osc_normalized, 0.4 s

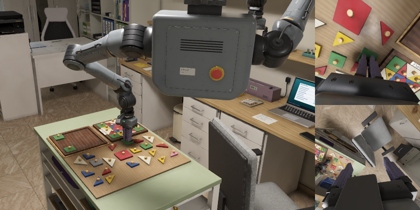R 495 -219 531, 0 0 -100, 0 -100 0, 94. L 323 356 44, 1 1 -100, 42 91 1, 11. Base. Camera -1138 -34 866, 91 15 -39, 17 -99 2

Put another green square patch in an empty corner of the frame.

[0.000, 0.000, 0.000, 0.000, 0.000, 0.000, -1.00, -0.058, 0.393, 0.139, -0.001, -0.002, -0.015, 0.99, 0.000, 0.000, 0.000]
